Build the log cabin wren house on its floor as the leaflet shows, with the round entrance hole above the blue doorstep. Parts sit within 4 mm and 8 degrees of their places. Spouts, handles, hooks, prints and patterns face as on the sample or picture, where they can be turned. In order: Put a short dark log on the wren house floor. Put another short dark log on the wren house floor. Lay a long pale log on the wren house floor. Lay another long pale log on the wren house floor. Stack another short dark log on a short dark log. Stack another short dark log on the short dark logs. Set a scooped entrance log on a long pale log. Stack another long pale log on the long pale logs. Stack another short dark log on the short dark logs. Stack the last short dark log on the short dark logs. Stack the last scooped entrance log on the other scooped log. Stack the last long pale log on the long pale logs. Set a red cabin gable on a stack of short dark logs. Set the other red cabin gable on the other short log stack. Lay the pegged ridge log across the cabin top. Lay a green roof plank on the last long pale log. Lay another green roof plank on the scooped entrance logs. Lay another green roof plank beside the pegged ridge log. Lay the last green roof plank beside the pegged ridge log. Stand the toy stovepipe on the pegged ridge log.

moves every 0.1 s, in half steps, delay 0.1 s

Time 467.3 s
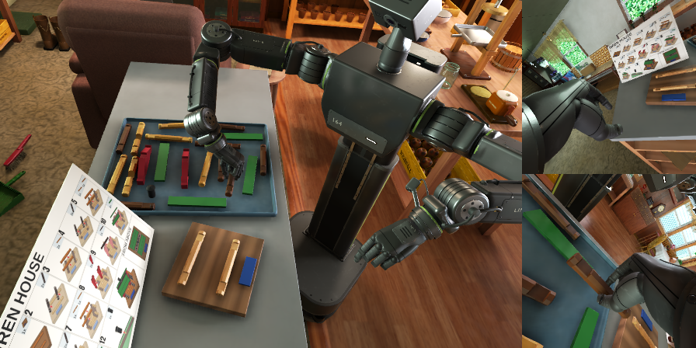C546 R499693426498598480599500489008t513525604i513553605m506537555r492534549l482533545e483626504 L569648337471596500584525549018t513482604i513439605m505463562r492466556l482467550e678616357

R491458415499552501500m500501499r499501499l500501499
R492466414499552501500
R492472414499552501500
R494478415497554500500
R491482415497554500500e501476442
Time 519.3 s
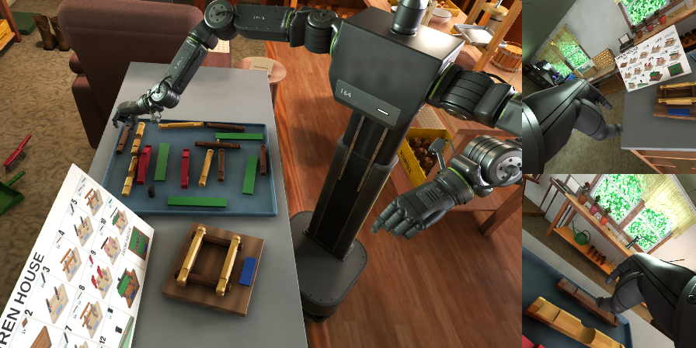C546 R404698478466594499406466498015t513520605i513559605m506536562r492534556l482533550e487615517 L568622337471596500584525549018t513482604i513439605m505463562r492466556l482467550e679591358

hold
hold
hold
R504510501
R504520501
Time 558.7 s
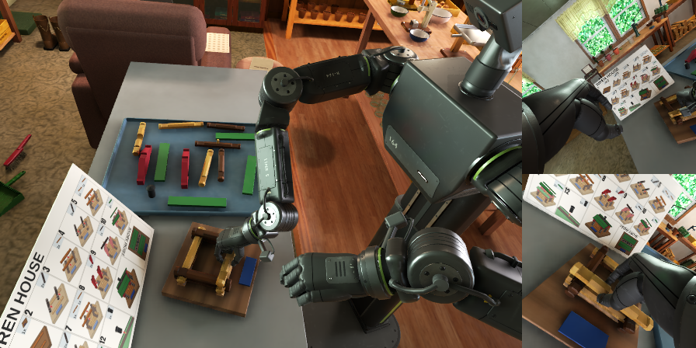C546 R500695356497599487402500518008t513525605i513553605m505538552r491536547l482535543e524614422 L527622308475596514597525499018t513482604i513439605m505463562r492466556l482467550e629589269

R499516496
R500516497500498500500
R500514497
R499512499
hold
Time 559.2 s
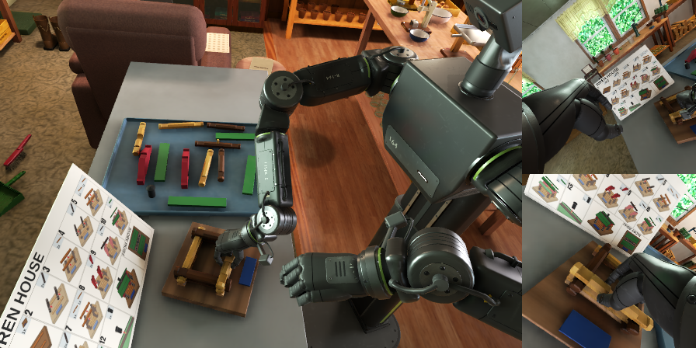C546 R500698356498599488401500516008t513525605i513553605m505538552r491536547l482535543e524616421 L527622308475596514597525499018t513482604i513439605m505463562r492466556l482467550e629589269

R497506497t501508498i501492498
Rt500503499i500497499
Rt500499500i500501500
Rt500499500i500501500
Rt500498500i500502500
Rt500498500i500502500
Rt500493500i500506500m500500502r500499501l500500501
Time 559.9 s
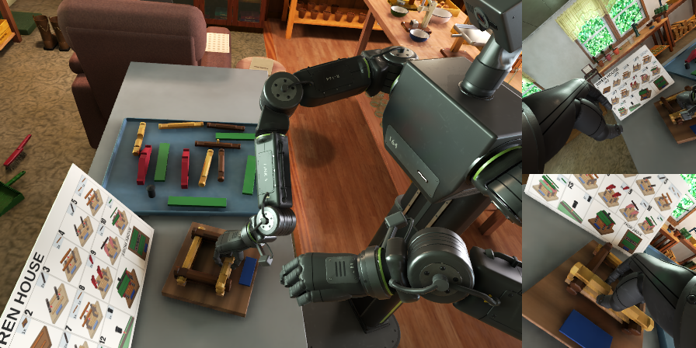C546 R500699356498599488401500516012t513523605i513556605m505538552r491536547l482535543e524617421 L527622308475596514597525499018t513482604i513439605m505463562r492466556l482467550e629589269

Rt500495500i500504500m500499505r500499504
Rr500499503l500498504
Rm500500505r501498503l500499503
Rm500500505r500499504l501499505
Rm500500505
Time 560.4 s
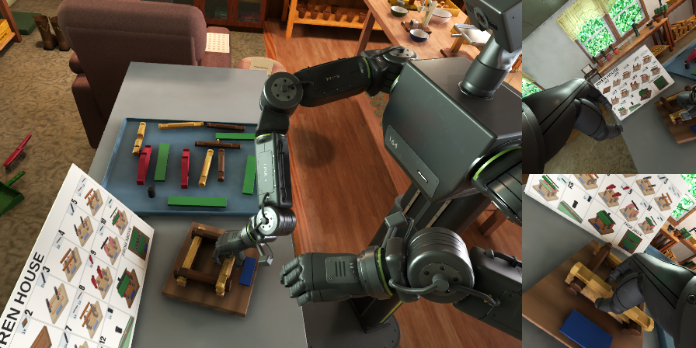C546 R500699356498599488401500516018t513518605i513560605m505537559r492534552l482534547e524617421 L527622308475596514597525499018t513482604i513439605m505463562r492466556l482467550e629589269

Rr500501503l501499502
Rt500501500r500500502l500500501
Rl500500501
Rl500500501
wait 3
R497504497
R494504497
R493504496
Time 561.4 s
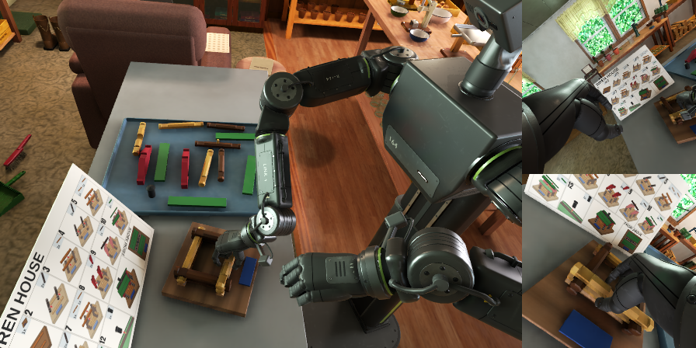C546 R500699356498599488401500516017t513519605i513560605m505537562r491534555l482533550e524617421 L527622308475596514597525499018t513482604i513439605m505463562r492466556l482467550e629589269

R496504496
hold
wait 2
R499490499
R497478500
R493460513500504500500e489466520
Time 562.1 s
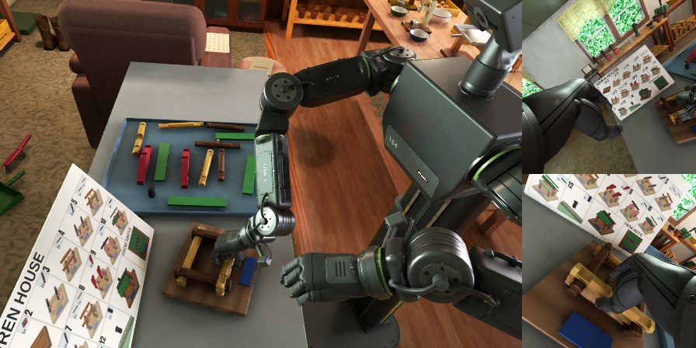C546 R499699356498599488401500516017t513519605i513560605m505537562r491534555l482533550e524617421 L527622308475596514597525499018t513482604i513439605m505463562r492466556l482467550e629589269

R487446530499508501500t500502500e485456533
R479438558499514501500t500501500i500499500e479450561
R469436585497520503500e478446585
R463442609497524503500i499499500e479450601
R457448623497528503500e485456612
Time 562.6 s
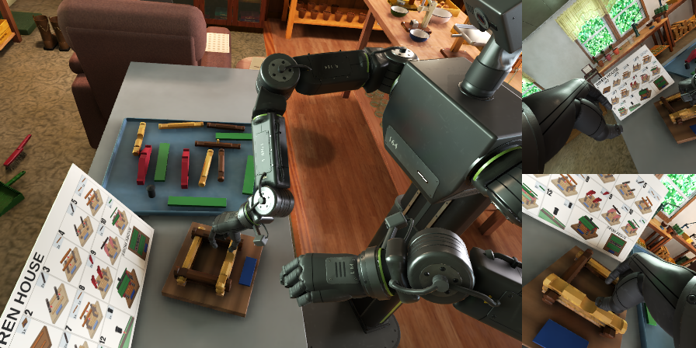C546 R495687367495599487403499525016t513520605i513559605m505537562r491534555l482533550e521607432 L527622308475596514597525499018t513482604i513439605m505463562r492466556l482467550e629589269

R454458635497530503500e492462616
R453466639496530504500e499468620
R453474642497532506500e506476619
R453480642497534506500e512480613
R451484643497534506500e519484612
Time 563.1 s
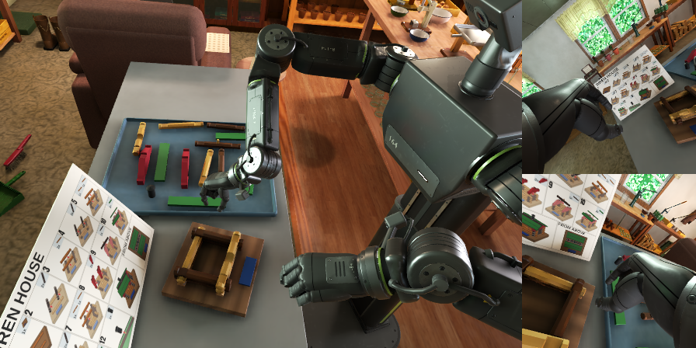C546 R487680391490598485409497542016t513520605i512559605m505537562r491534555l482533550e520602450 L527622308475596514597525499018t513482604i513439605m505463562r492466556l482467550e629589269

R451488643497534506500e525488612
R451492643497534506500e529494604
R453494645497536506500e533498600
R453498645499536507500e535500590
R451500643499536507500e536506583
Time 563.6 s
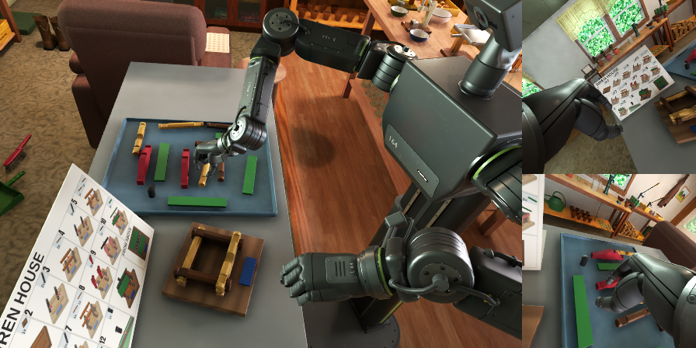C546 R478678419483598486421495561016t513520605i512559605m505537562r491534555l482533550e524600470 L527622308475596514597525499018t513482604i513439605m505463562r492466556l482467550e629589269

R451504643499536507500e536508575
R451508643499536507500e534508565
R451512643500536508500
R451514643500536508500
R451516643500536508500
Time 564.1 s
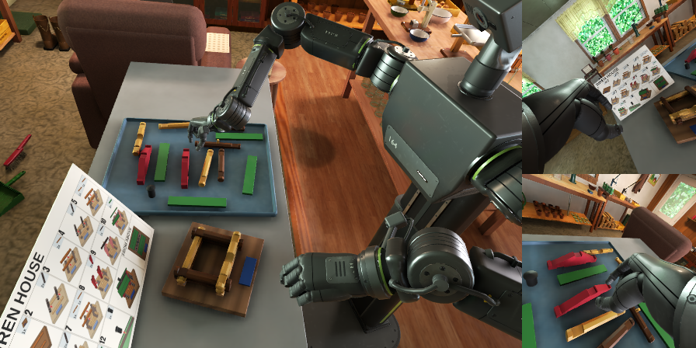C546 R468679447476596489438493578016t513520605i512559605m505537562r491534555l482533550e530601484 L527622308475596514597525499018t513482604i513439605m505463562r492466556l482467550e629590269

R451520640500534508500
R453526642501534507500
R453530639501534507500
R453538639501532507500e509544511
R453542636503532508500
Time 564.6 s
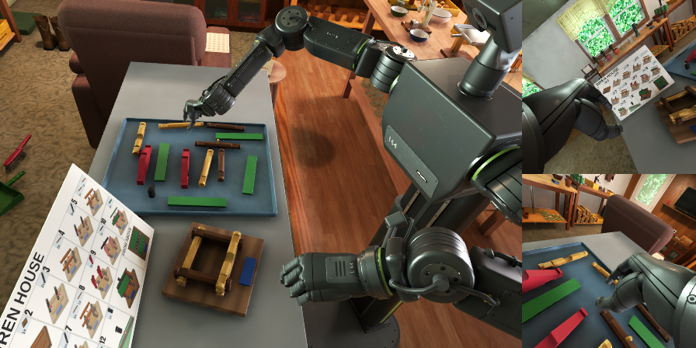C546 R459683474469595495458491590016t513520605i512559605m505537562r491534555l482533550e535605491 L527622308475596514597525499018t513482604i513439605m505463562r492466556l482467550e629590269

R456550628503528508500
R461556616503526506500
R468560595503522506500
R474558572501518504500
R481550548501514504500
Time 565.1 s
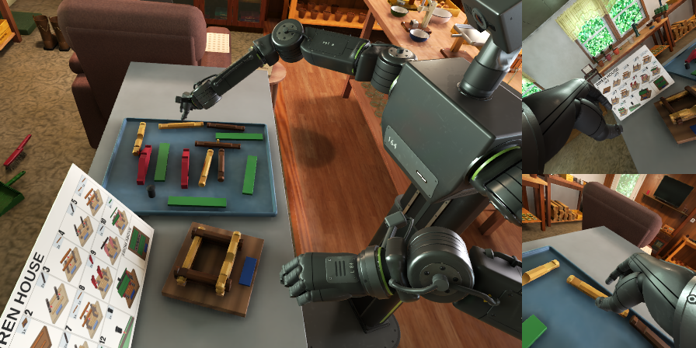C546 R451693498466594502475489596016t513520605i512559605m505537562r491534555l482533550e534614489 L527622308475596514597525499018t513482604i513439605m505463562r492466556l482467550e629590269

R487538527
R493524513
hold
R500506500
hold
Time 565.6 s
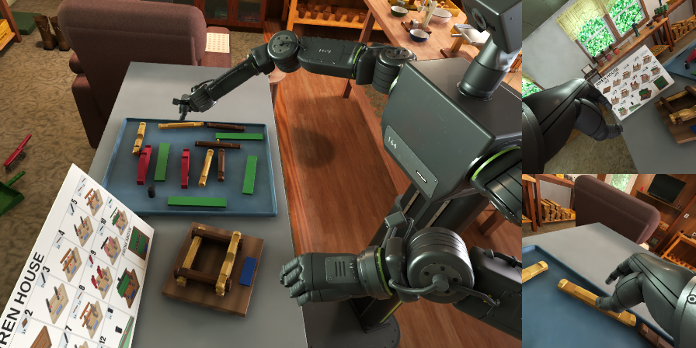C546 R449699503464593504480488597016t513520605i512559605m505537562r491534555l482533550e532620485 L527622308475596514597525499018t513482604i513439605m505463562r492466556l482467550e629590269

hold
hold
R499510496
R499520496
R497534497
R499542499501500501500
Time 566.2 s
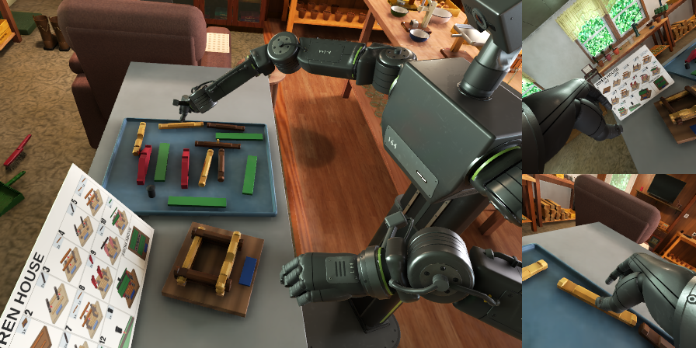C546 R449700503464593504479488597016t513520605i512559605m505537562r491534555l482533550e532621484 L527622308475596514597525499018t513482604i513439605m505463562r492466556l482467550e629590269

R499544499
R500538497
R500528497
R501520496
R501512496
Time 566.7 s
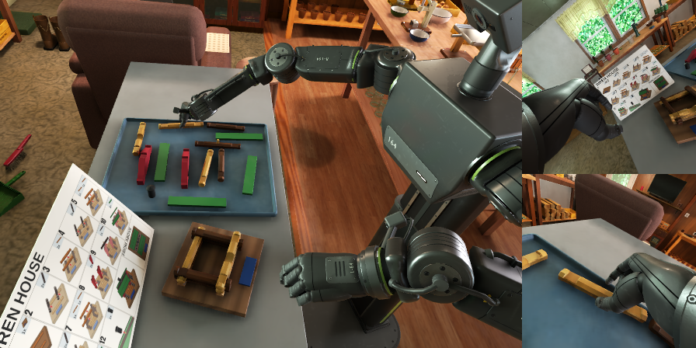C546 R448707503464593504480487597016t513520605i512559605m505537562r491534555l482533550e531627479 L527622308475596514597525499018t513482604i513439605m505463562r492466556l482467550e629590269

R503508491499500499500
R503506491493500499500
R501506490487500496500
R500508494482500496500
R500510497482500496500
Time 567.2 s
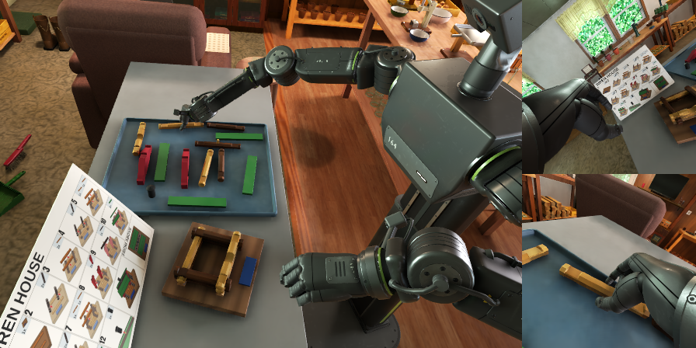C546 R449709502464593502480490597016t513520605i512559605m505537562r491534555l482533550e531628479 L527622308475596514597525499018t513482604i513439605m505463562r492466556l482467550e629590269

R501508499486500497500
R500506497
hold
hold
hold
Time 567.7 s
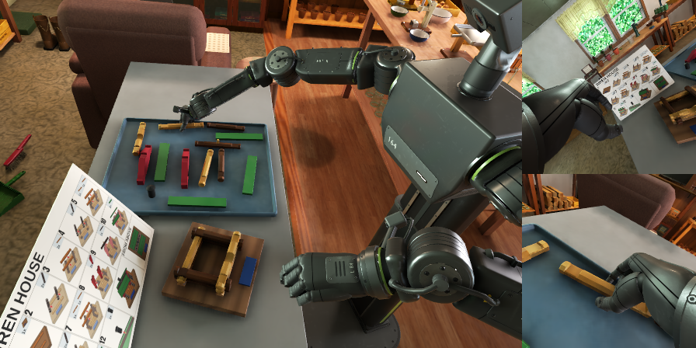C546 R449711502466594494479499598016t513520605i512559605m505537562r491534555l482533550e532629479 L527622308475596514597525499018t513482604i513439605m505463562r492466556l482467550e629590269

Rt499504500i500496500
Rt499506500i500494500
Rt500506500
Rt500506500i501494500
Rt500503499i500497499
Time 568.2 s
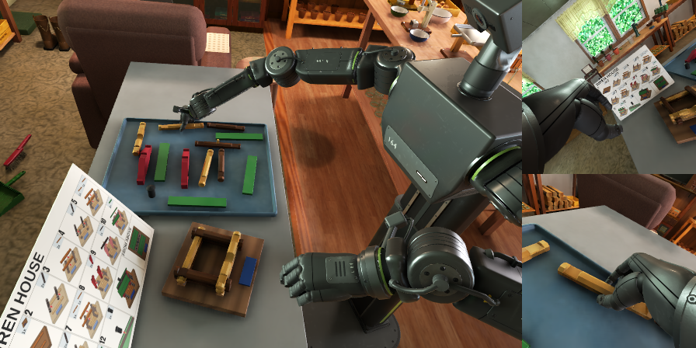C546 R449711502466594494479499598009t513525605i512555606m505537562r491534555l482533550e532629479 L527622308475596514597525499018t513482604i513439605m505463562r492466556l482467550e629590269

Rt500507498i501493498m500500499r500500499l500500499
Rt501509497i501491497m500500497r500500497l501500498
R500490497e499490499
R503476494m500500497l501500498
R504458482500498500500m500500497r500500498l500500498
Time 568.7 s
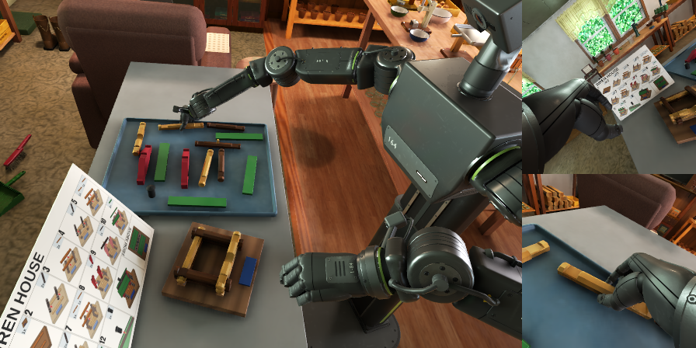C546 R448710502466594494479499598007t513526605i513554605m505537560r492534553l482533548e532629479 L527622308475596514597525499018t513482604i513439605m505463562r492466556l482467550e629590269

R508448463500492500500r500500498
R515444433500486500500
R521446402500478500500m500500497r500500498l500501498
R526454377499474499500
R527460361499470499500e503464517
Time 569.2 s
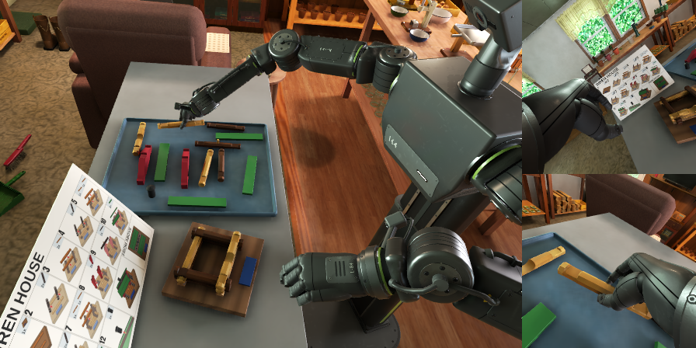C546 R451701492467594491472499596007t513526605i513554605m506537556r492533550l482534545e533620486 L527622308475596514597525499018t513482604i513439605m505463562r492466556l482467550e629590269

R527466353499466499500e496470504
R529472348500464500500r500501499l500501499
R530476347500462500500
R530480347500462500500
R529484346499460499500e483494475
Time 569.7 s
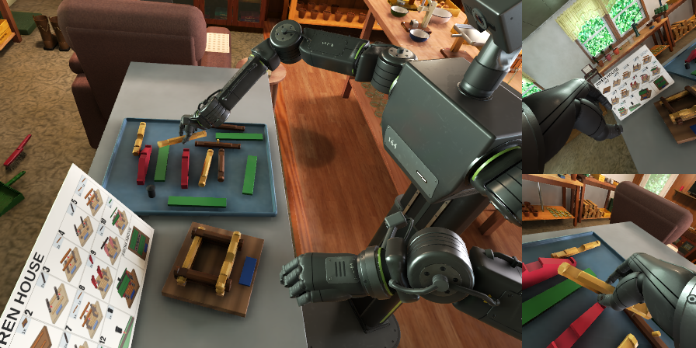C546 R456695464469594484452499588007t513526605i513554605m506537555r492534549l482535544e533614487 L527622308475596514597525499018t513482604i513439605m505463562r492466556l482467550e629590269

R529486346499460499500r500501499e477492463
R529488346499458499500e477494461
R529490346500460500500e474496452
R530492347500460500500e474502449
R530494347500460500500e474502444
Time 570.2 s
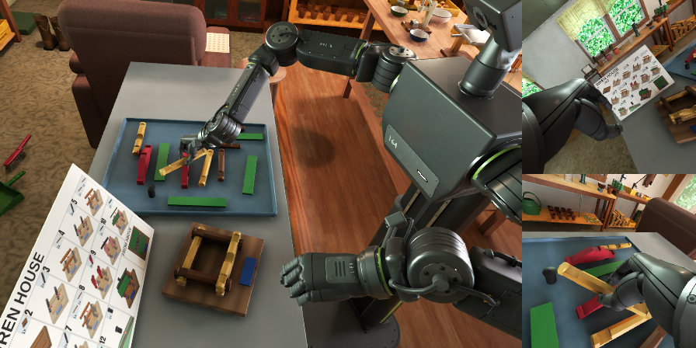C546 R462692435475594477431499572007t513526605i513554605m506537555r492535548l482535544e529613480 L527622308475596514597525499018t513482604i513439605m505463562r492466556l482467550e629590269

R527496347500460500500e473502434
R529496346500460500500e474502429
R529500346499460499500e475504425
R529500346499462499500e478510420
R529502346499462499500e481512414
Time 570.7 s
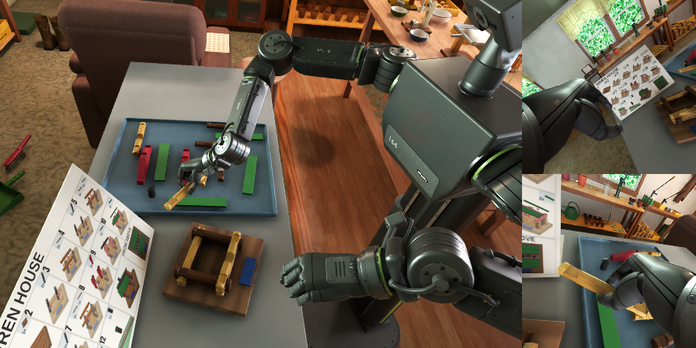C546 R468691406482594471414499552007t513526605i513554605m506537555r492535548l482535544e523613467 L527622308475596514597525499018t513482604i513439605m505463562r492466556l482467550e629589269

R527504347500464500500e485512410
R527508353500466500500e489514408
R526510363500470500500e494516410
R523512380500474500500e498516419
R519512398500480500500e502516435
